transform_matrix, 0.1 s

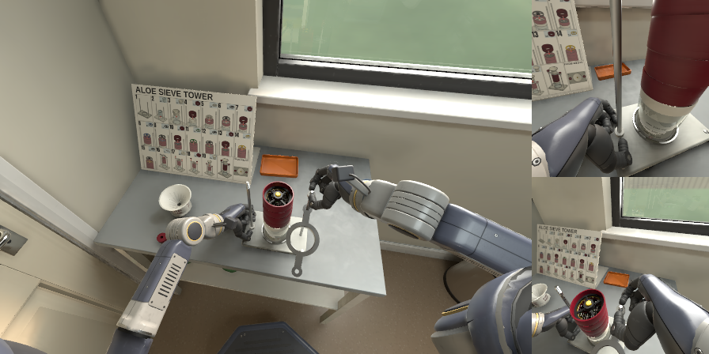R 403 -135 230, 15 55 -82, 96 -26 0, 5, tips 18 32 106, 19 60 108, 6 44 65, -10 42 58, -21 41 53. L 440 2 12, -15 -56 -82, -97 26 0, 17, tips 17 -25 106, 17 -69 108, 6 -44 74, -10 -40 66, -21 -39 60. Base. Head -5 52. Camera 108 -8 683, 62 -5 -78, -9 -100 0
right matrix: 0.216 0.965 0.150 0.403 0.792 -0.263 0.552 -0.135 0.572 -0.001 -0.820 0.230; gripper: 0.005; thumb: 0.018 0.032 0.106; index: 0.019 0.060 0.108; middle: 0.006 0.044 0.065; ring: -0.010 0.042 0.058; little: -0.021 0.041 0.053
left matrix: -0.215 -0.965 -0.149 0.440 -0.789 0.262 -0.556 0.002 0.576 -0.002 -0.818 0.012; gripper: 0.017; thumb: 0.017 -0.025 0.106; index: 0.017 -0.069 0.108; middle: 0.006 -0.044 0.074; ring: -0.010 -0.040 0.066; little: -0.021 -0.039 0.060
base: 0.000 0.000 0.000
head: -0.089 0.900

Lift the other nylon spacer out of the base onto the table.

right matrix: 0.216 0.965 0.150 0.403 0.792 -0.263 0.552 -0.135 0.572 -0.001 -0.820 0.237; gripper: 0.001; thumb: 0.018 0.034 0.105; index: 0.019 0.056 0.106
left matrix: -0.215 -0.965 -0.149 0.440 -0.789 0.262 -0.556 0.002 0.576 -0.002 -0.818 0.010; gripper: 0.009; thumb: 0.018 -0.030 0.106; index: 0.018 -0.064 0.108; ring: -0.010 -0.041 0.066
